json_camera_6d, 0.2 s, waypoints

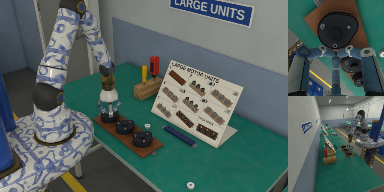R -170 91 1404, -1 86 51, 96 16 -24, 7, tips 0 -12 132, 10 6 132, -10 6 132. Base. Camera 871, 1 -86 -51
{"arm": {"position": [-0.170, 0.091, 1.404], "rotation": [0.290, -0.487, 0.824, 0.957, 0.161, -0.242], "gripper": 0.007, "thumb": [0.000, -0.012, 0.132], "index": [0.010, 0.006, 0.132], "middle": [-0.010, 0.006, 0.132]}, "base": [0.000, 0.000, 0.000]}

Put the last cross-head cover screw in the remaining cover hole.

{"arm": {"position": [-0.171, 0.093, 1.408], "rotation": [0.289, -0.487, 0.824, 0.957, 0.161, -0.241], "gripper": 0.007, "thumb": [0.000, -0.012, 0.132], "index": [0.010, 0.006, 0.132], "middle": [-0.010, 0.006, 0.132]}, "base": [0.000, 0.000, 0.000]}
